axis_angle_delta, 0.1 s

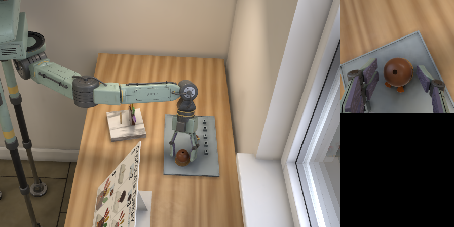R 777 -432 44, -9 -47 -88, -84 51 -19, 70. Base. Camera 467 -1567 1377, 16 70 -69, 98 -17 5

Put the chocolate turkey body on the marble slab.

position: 0.0 0.0 0.0; gripper: 4.4
